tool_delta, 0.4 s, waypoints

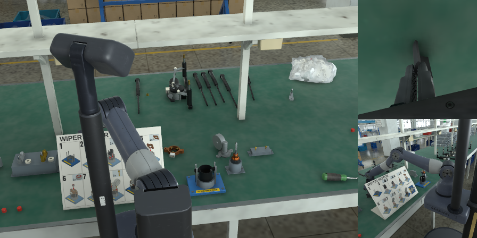R -433 1148 1623, -14 93 33, -91 1 -41, 6. Base. Camera 1200, -1 53 85, 100 2 0

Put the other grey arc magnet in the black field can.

R490402386504499483494 B500500500
